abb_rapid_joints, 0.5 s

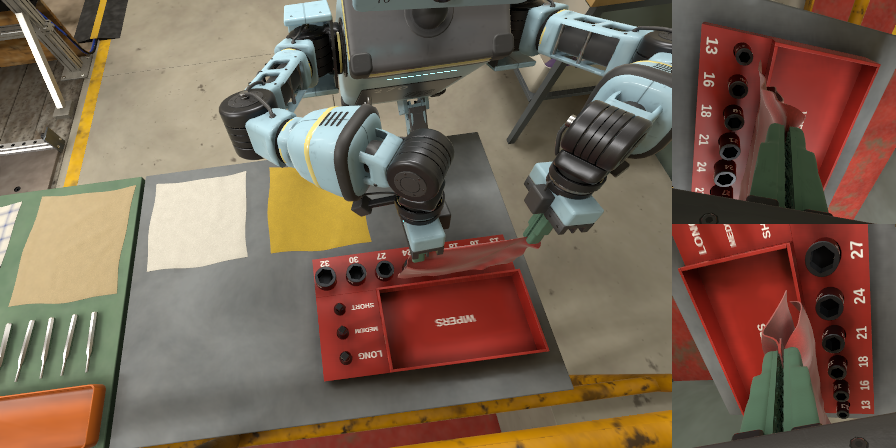R joints 145 25 -87 79 -83 93 -35, 615 -113 206, 24 9 -97, -97 0 -24, 3. L joints 146 22 -88 79 -83 92 -32, 612 95 207, 26 -7 -96, 97 0 26, 2. Torso joints 277. Base. Camera 798 -249 775, -42 0 -91, 13 99 -6
T_ROB_R: MoveAbsJ [144.9,24.6,-86.6,79.2,-83.1,92.7,-34.8], vmax, fine, tool0;
T_ROB_R: g_MoveTo 2.8;
T_ROB_L: MoveAbsJ [145.9,22.2,-87.7,79.2,-83.3,92.1,-32.4], vmax, fine, tool0;
T_ROB_L: g_MoveTo 2.3;
Set_torso [277.4];
Set_base [0.0,0.0,0.0];

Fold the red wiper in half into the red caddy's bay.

T_ROB_R: MoveAbsJ [144.6,22.6,-87.2,71.8,-88.8,88.2,-40.5], vmax, fine, tool0;
T_ROB_R: g_MoveTo 4.9;
T_ROB_L: MoveAbsJ [145.6,17.7,-88.4,69.4,-89.0,87.8,-38.3], vmax, fine, tool0;
T_ROB_L: g_MoveTo 5.4;
